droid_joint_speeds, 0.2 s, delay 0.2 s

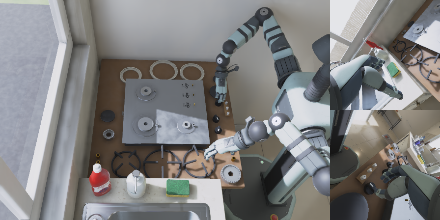R joints 149 75 11 127 37 -24 -131, 320 -258 63, 0 0 -100, 3 100 0, 28, tips 13 19 105, 20 60 105, 5 59 105, -8 34 56. L joints 156 47 61 126 73 -12 -15, 433 208 322, 0 0 -100, -100 0 0, 81, tips 13 10 103, 18 -89 104, 3 -89 105, -11 -90 102. Torso joints 709. Base. Camera 730 793 1429, -7 -58 -81, -100 3 6

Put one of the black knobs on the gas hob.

[-0.05, 0.00, 0.00, -0.02, -0.03, 0.01, -0.03, 0.66, 0.000, 0.000, 0.000, 0.000, 0.000, 0.000, 0.000, 0.000, 0.000, 0.000, 0.000, 0.000, 0.00, 0.00, 0.00, 0.00, 0.00, 0.00, 0.01, 0.00, 0.000, 0.000, 0.000, 0.000, 0.000, 0.000, 0.000, 0.000, 0.000, 0.000, 0.000, 0.000, 0.000, 0.000, 0.000, 0.00]
